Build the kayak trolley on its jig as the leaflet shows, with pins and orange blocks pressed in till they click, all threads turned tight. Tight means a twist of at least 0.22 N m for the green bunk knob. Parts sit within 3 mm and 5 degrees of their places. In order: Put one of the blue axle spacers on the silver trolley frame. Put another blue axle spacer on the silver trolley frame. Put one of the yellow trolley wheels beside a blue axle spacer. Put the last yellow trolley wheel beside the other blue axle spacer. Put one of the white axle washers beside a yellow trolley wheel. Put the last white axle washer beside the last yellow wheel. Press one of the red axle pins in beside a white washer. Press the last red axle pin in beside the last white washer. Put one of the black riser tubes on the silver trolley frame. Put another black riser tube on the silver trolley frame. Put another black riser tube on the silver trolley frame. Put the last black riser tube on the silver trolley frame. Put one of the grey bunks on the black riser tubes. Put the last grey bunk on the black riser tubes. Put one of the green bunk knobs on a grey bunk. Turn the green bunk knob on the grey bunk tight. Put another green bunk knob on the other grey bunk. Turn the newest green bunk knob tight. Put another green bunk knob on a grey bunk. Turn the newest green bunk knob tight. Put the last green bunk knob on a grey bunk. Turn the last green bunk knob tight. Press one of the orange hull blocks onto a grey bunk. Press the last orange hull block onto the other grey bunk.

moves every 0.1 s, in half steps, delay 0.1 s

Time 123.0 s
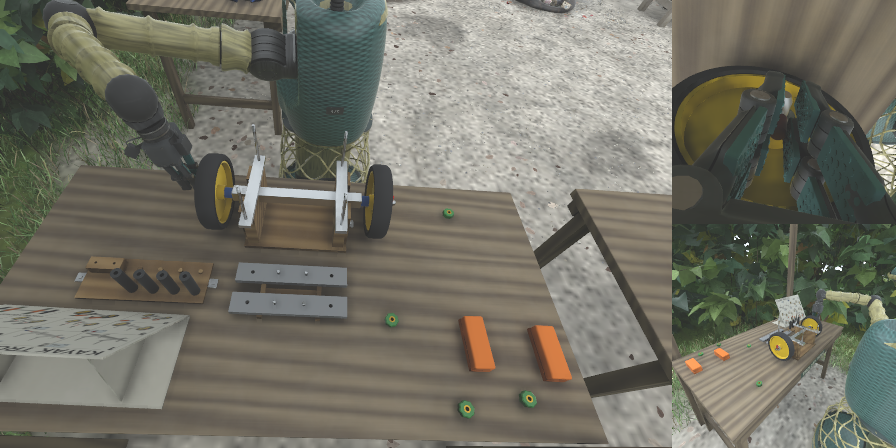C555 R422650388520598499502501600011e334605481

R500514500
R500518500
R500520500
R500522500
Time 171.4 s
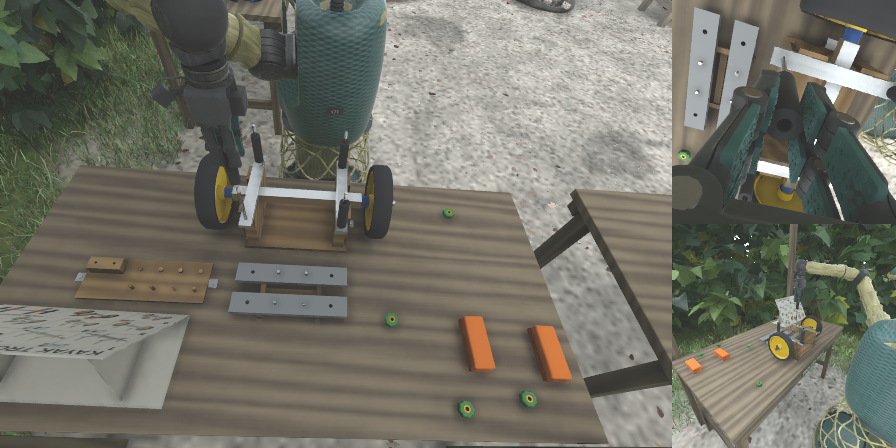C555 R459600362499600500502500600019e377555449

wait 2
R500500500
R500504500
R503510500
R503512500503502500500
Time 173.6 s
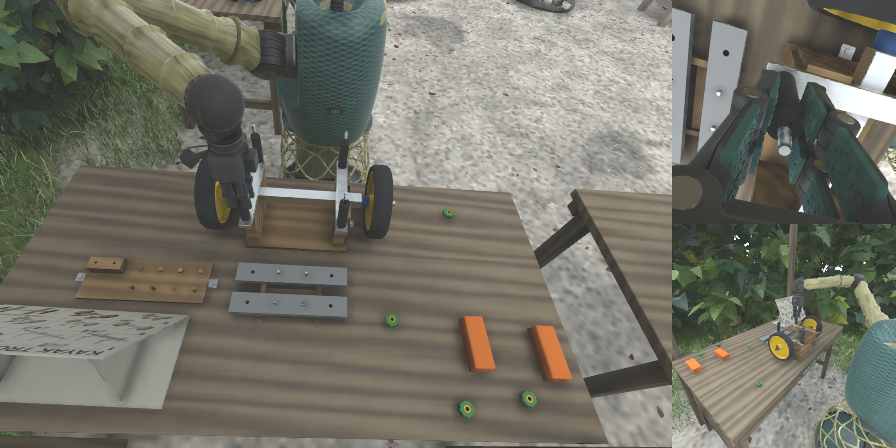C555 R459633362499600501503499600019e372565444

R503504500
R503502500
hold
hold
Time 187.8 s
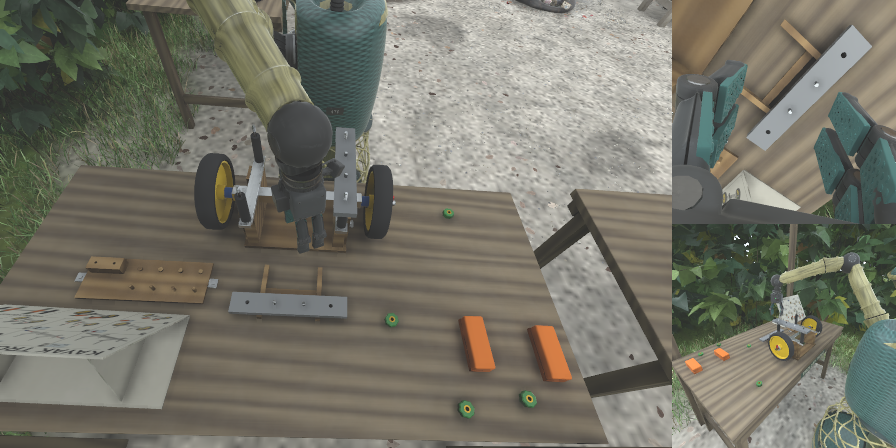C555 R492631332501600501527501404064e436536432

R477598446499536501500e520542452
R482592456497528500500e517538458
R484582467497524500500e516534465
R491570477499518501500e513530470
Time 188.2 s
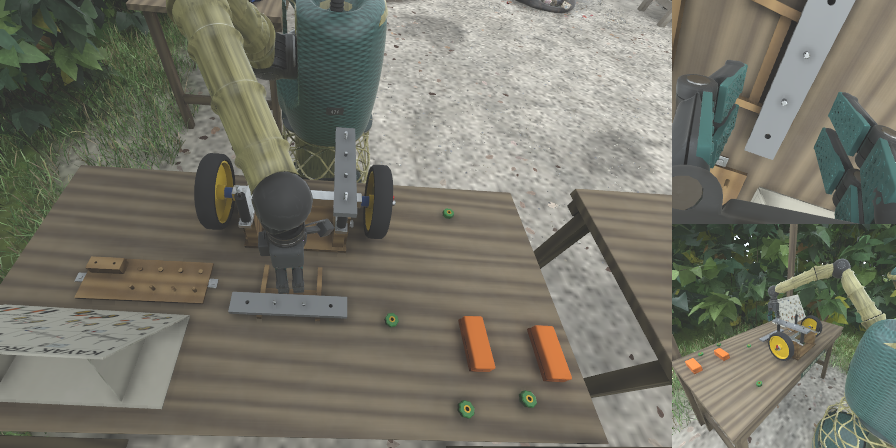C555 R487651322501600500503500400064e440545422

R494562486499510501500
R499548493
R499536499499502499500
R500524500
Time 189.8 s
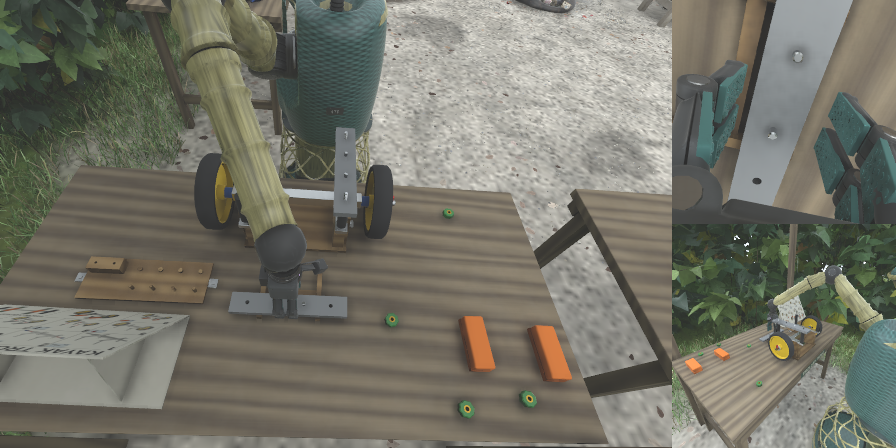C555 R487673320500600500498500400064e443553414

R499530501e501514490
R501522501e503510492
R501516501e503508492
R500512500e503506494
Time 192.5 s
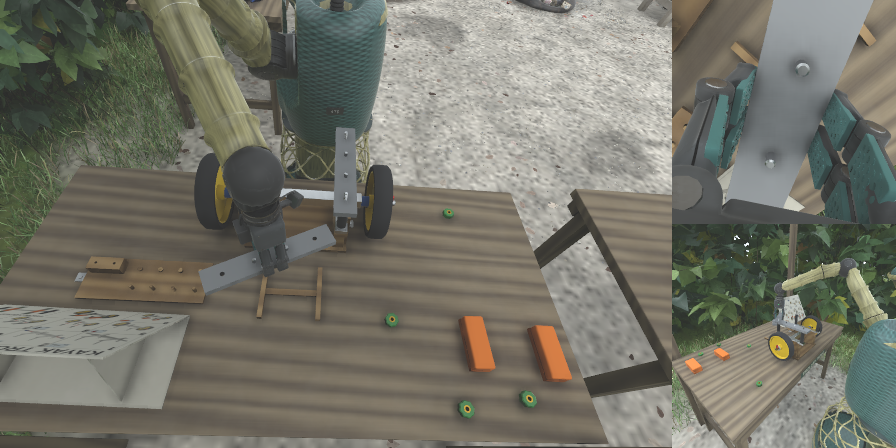C555 R474630335500600500561500421050e418539436

R462402564503440500500e425484558
R463420574503442500500e427488559
R466438585501446501500e425494564
R470456598501450501500e424498568
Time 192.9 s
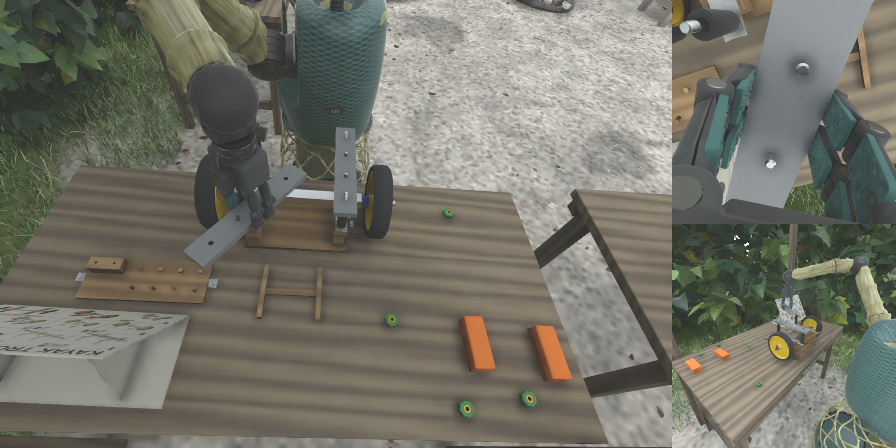C555 R467614349500600500587500450050e401536450

R473472606503454500500e422502569
R475488610503460500500e424508568
R479498606503466500500e428514564
R485504592503472500500e432524545
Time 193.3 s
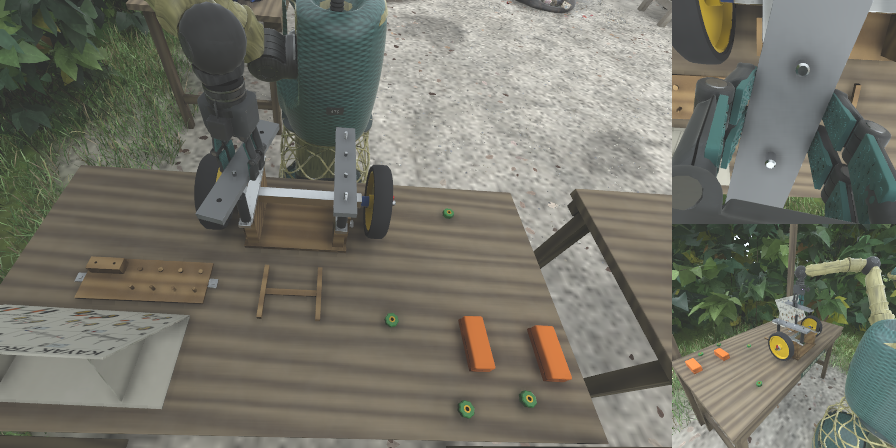C555 R462609371500600500598500481050e385537466

R489510574503478500500e429544520
R490516552503484500500e436556499
R493518533503490500500e450552487
R499518516e473534487
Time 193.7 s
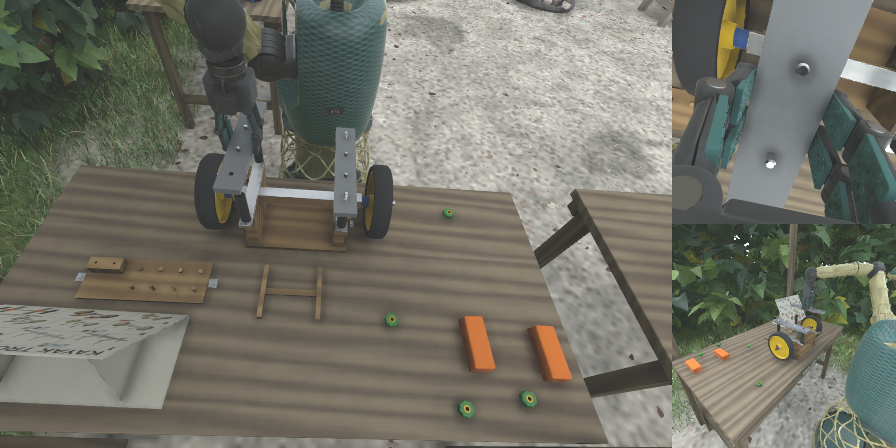C555 R459611386500600500600500496050e371547468

R500518506500498500500
R501514501
R501506501
hold
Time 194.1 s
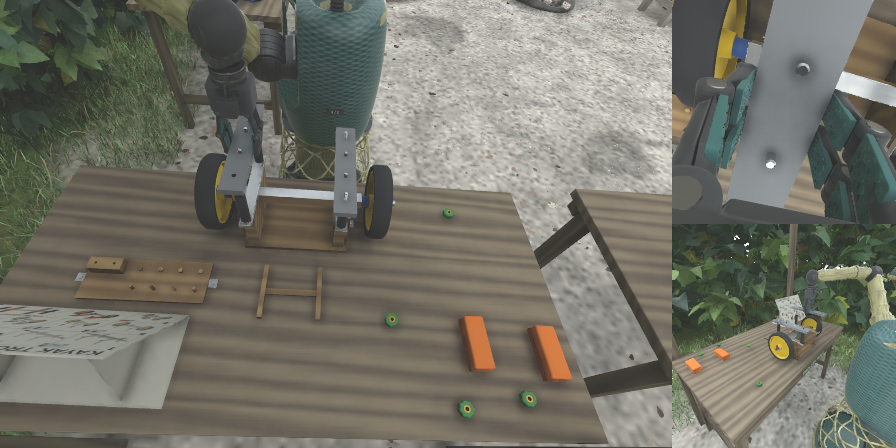C555 R459615387500600500600500498050e370549467

hold
hold
R500500500
hold
hold
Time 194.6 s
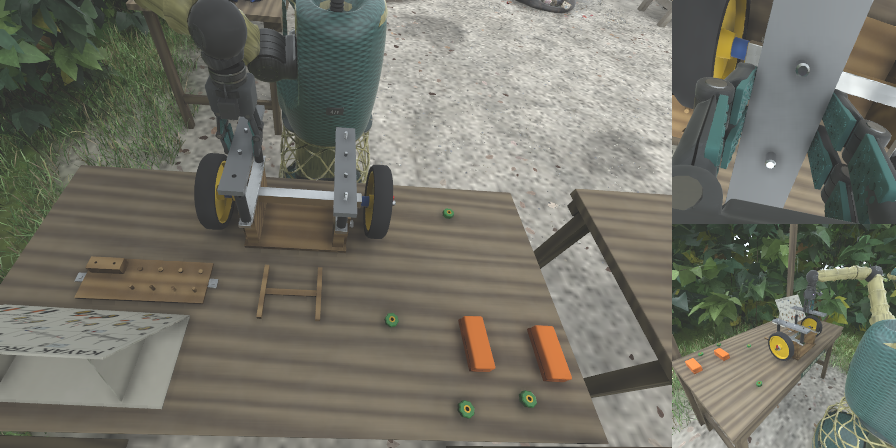C555 R459615387500600500600500498050e370550467

hold
R503502500
R503508500
R503512500
R503514500
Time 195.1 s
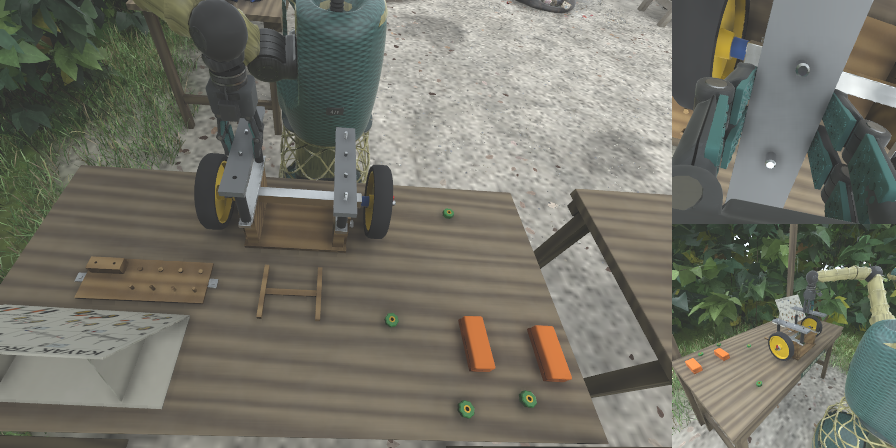C555 R459617387500600501600500498050e370550466

R503514500
R500514500
R500514500500500503500
R503514500500500506500
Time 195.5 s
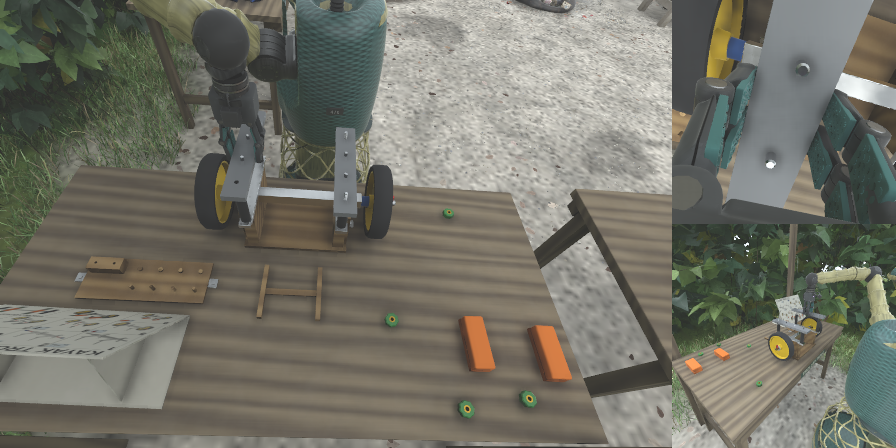C555 R460620387500600500600500498050e370550466

R504512501500500508500
R503512500
R503512500500500503500e501504490
R501514501500500497500e493510493
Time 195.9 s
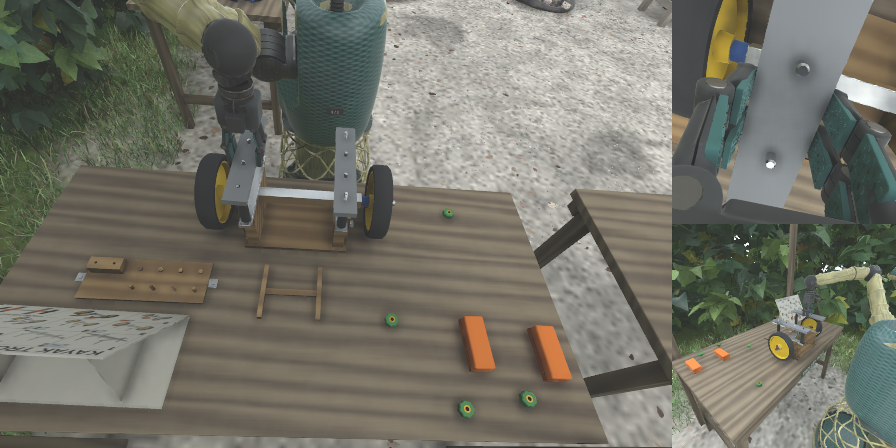C555 R460623387495600501600505498050e372549464

R500514500500500494500e487514499
R500510500500500494500e486514500
R499508501500500494500
R500506500
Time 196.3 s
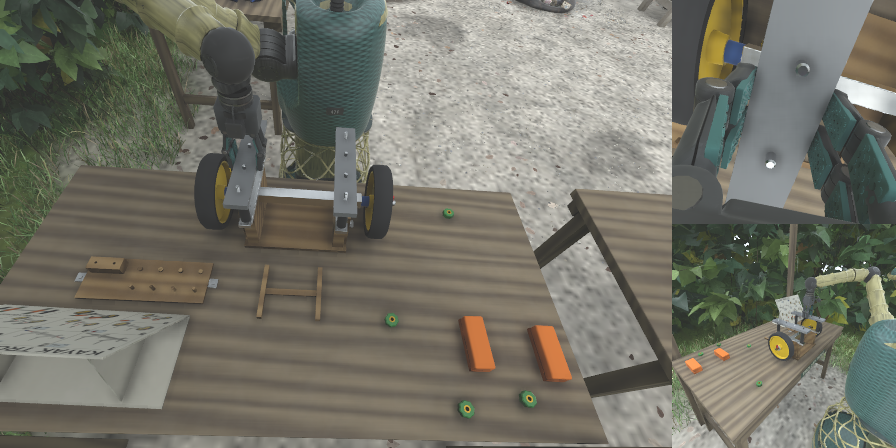C555 R460626387499600501600501498050e369552464

R500504500
hold
R501502501
hold
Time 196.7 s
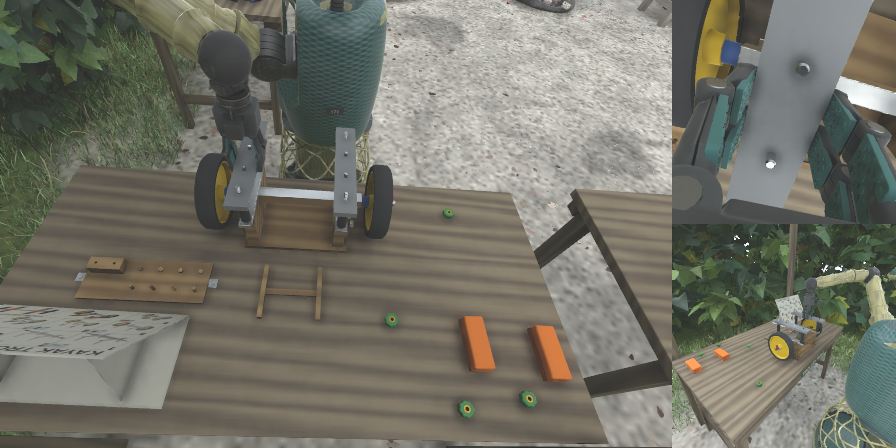C555 R460627387500600500600500498050e369552464

hold
R500498500500500500500
hold
hold
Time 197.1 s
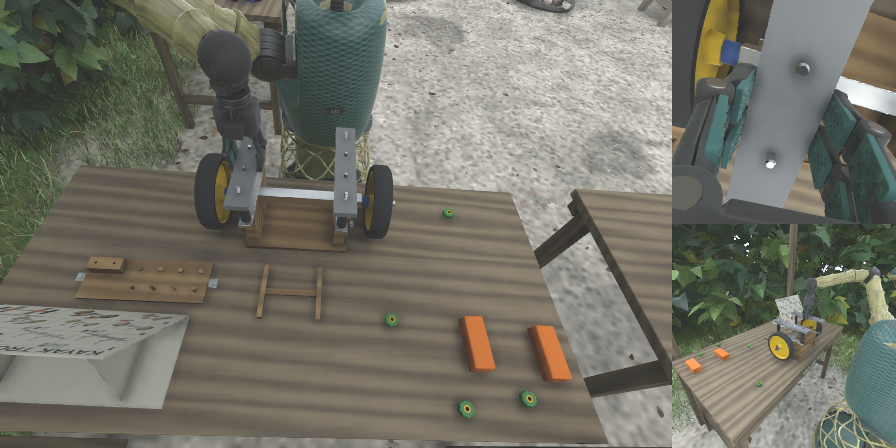C555 R459627387500600500600500498050e369552464

hold
R503500500500500500514
hold
hold
hold
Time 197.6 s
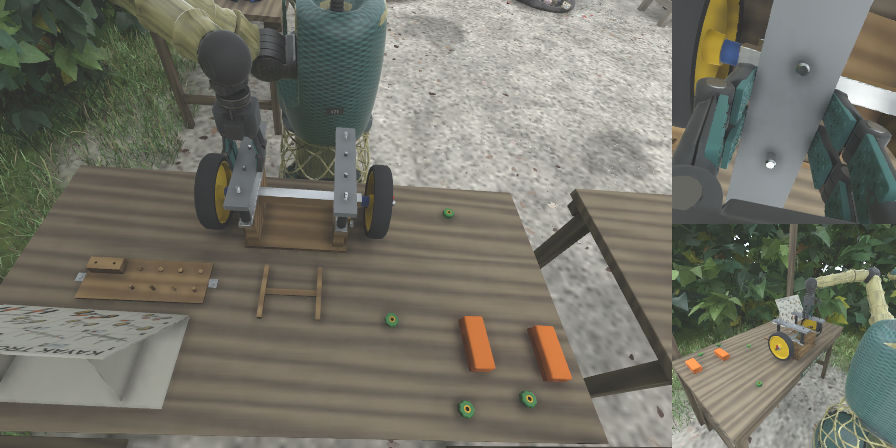C555 R460627387500600500600500498050e369552464

hold
hold
hold
hold
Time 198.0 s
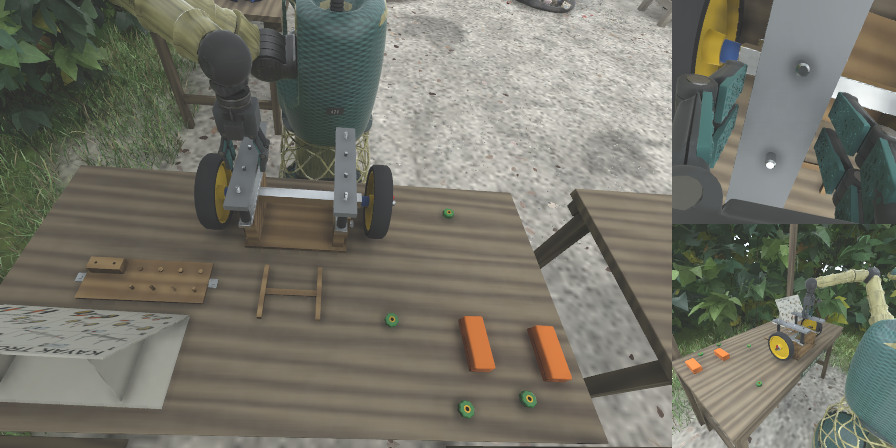C555 R460627387500600500600500498064e369552464

R500494500
R500488500
R501476501
R501464499
R503456489
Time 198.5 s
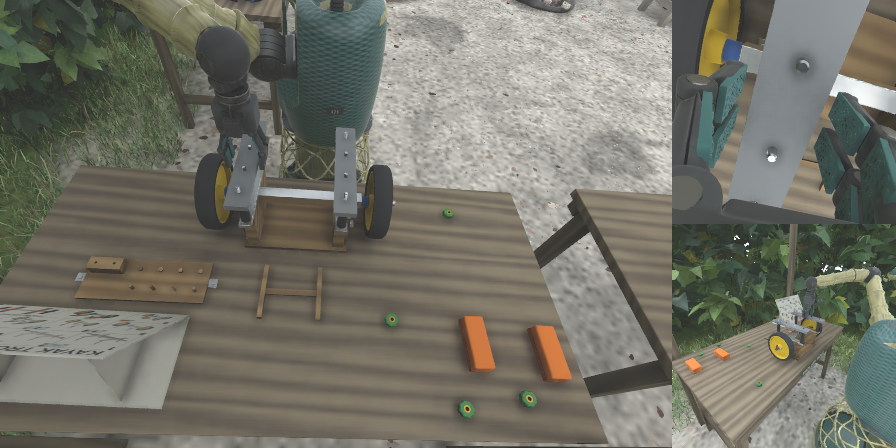C555 R460623387500600500600500498064e370551465

R506454472501498501483e517488489
R508456449501496501500e527490473
R511460426500496500500e538488462
R514462404500494500500e554488449
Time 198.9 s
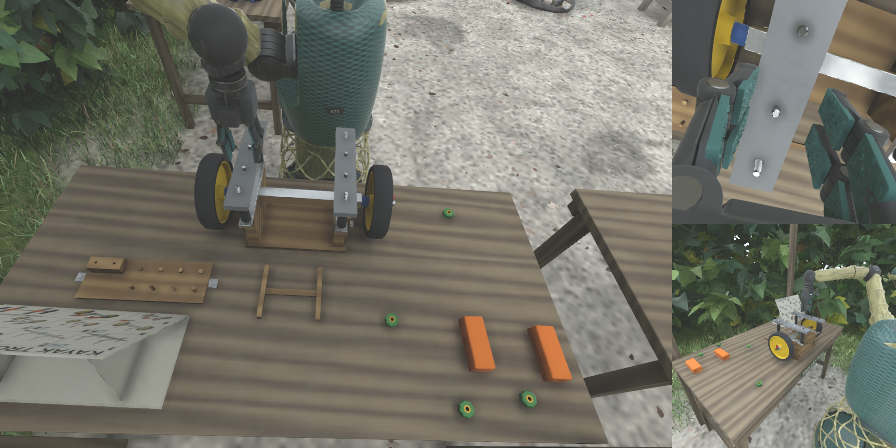C555 R461612376500600501600500500047e376548460

R517462387500494500500e564490436
R517464378500494500500e568496429
R517466376499492501500e572500428
R517466376497492500500e576506426
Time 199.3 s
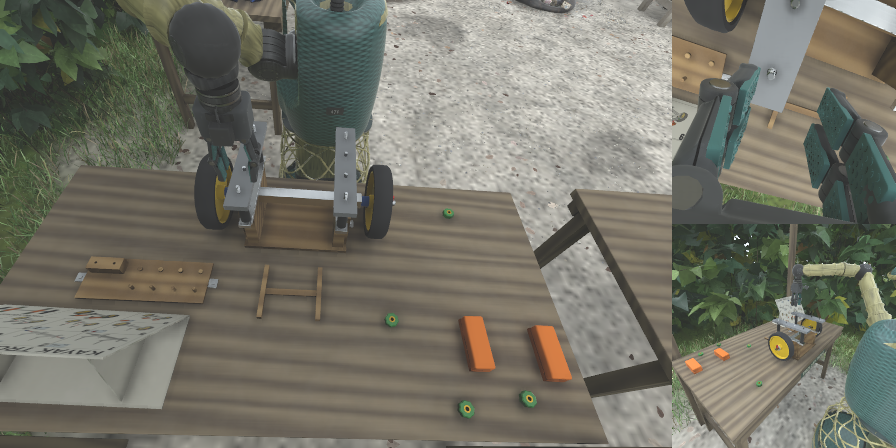C555 R463605354500600502600500504047e390547445

R520466376497492500500e582510426
R520466378497492500500e589516425
R524468383497490500500e593522424
R538472397499484501500e598526428
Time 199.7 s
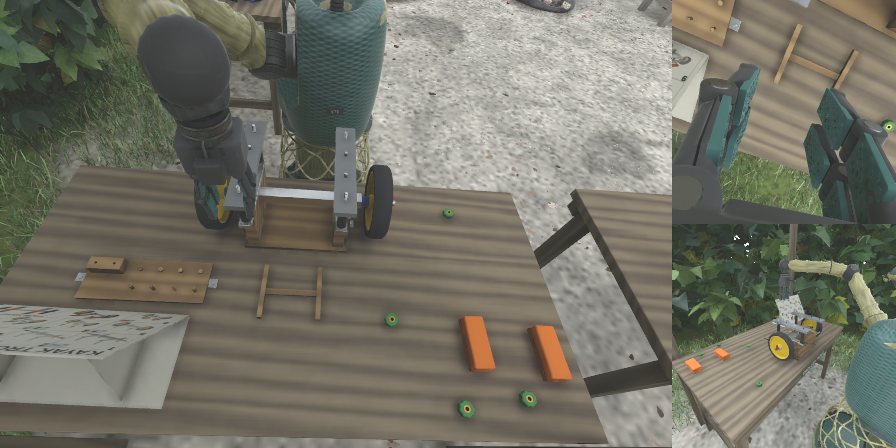C555 R467597324500600502599500512047e409551428

R554476412499476501500e602528435
R573482435496468501500e598526445
R589486453496462501500
R606492473497454500500
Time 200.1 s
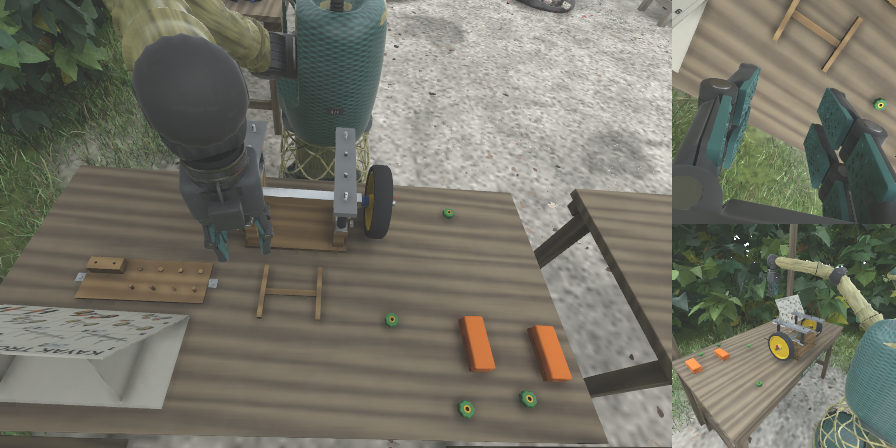C555 R479593309500600502595500530047e431557414

R622496486499448501500
R629498496499444501500e596520474
R632500501497442500500e595522476
R627506500499444499500e598528482
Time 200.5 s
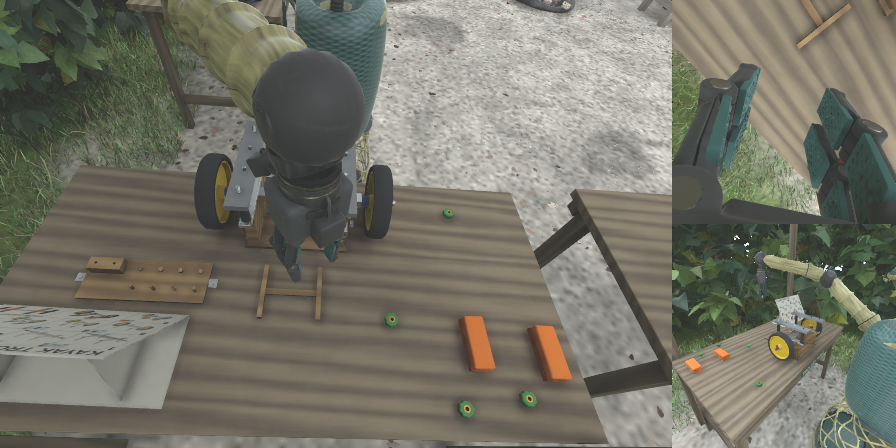C555 R505592306499600501576500565047e453561408

R622512500499448499500e600530484
R610528503500452500500e583532490
R592546507499460501500e558528490
R571566508499468499500
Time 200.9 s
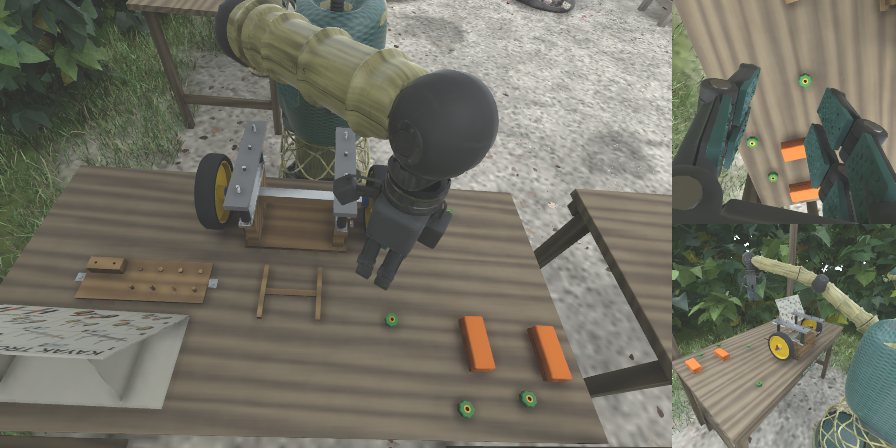C555 R531596306498600501546500589047e471568405

R555584510499474499500
R540604511500482500500
R528618514500488500500e467524482
R521624516500490497500e462530476
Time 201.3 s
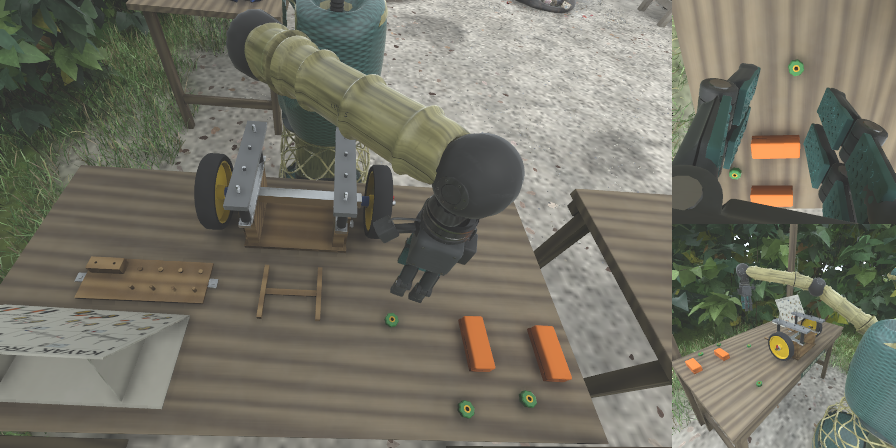C555 R542616308498600500530501595047e469573402

R518624516500492497500e470532479
R518620516500492500500e482534482
R520616514500492500500e489538480
R517602511500494500500e491536483
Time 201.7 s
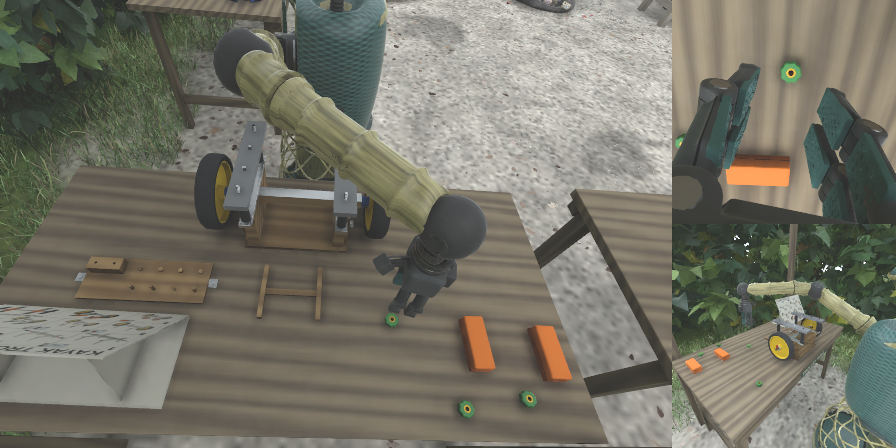C555 R547647311498600500522501597047e464580398

R511588508500496500500
R507574507499496499500
R506562506
R503546503
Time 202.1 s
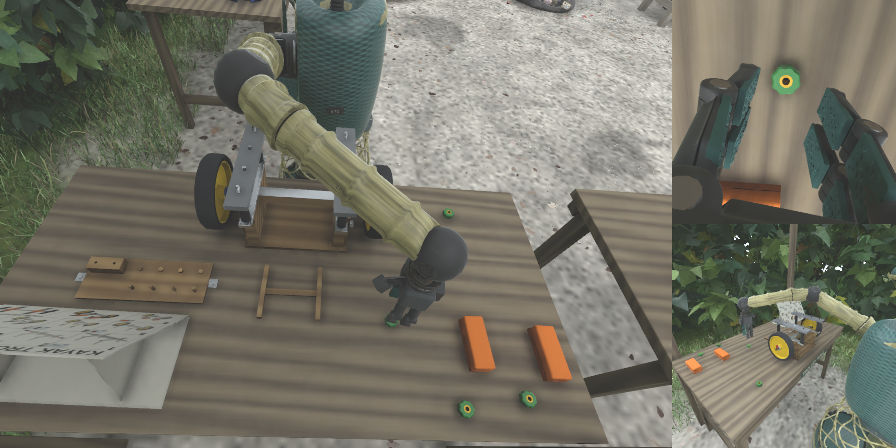C555 R549662313498600499520501598047e464586395

R501536501
R500524500
R499512499
R500504500
